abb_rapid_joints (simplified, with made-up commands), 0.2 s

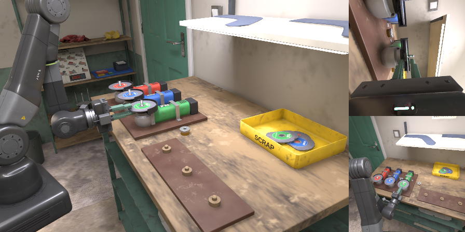R joints -9 42 138 27 -90 90, 452 -103 94, 95 -32 0, 0 0 100, 16. Torso joints 360. Base. Camera -53 -884 474, 62 67 -42, 71 -70 -7
MoveAbsJ [-8.5,41.6,137.7,27.1,-89.6,89.6], v10, fine, tool0;
g_MoveTo 16.2;
Set_torso [360.1];
Set_base [0.0,0.0,0.0];

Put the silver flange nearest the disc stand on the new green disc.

MoveAbsJ [-11.1,42.0,140.0,29.7,-91.9,90.9], v100, fine, tool0;
Set_base [0.0,-0.1,0.0];
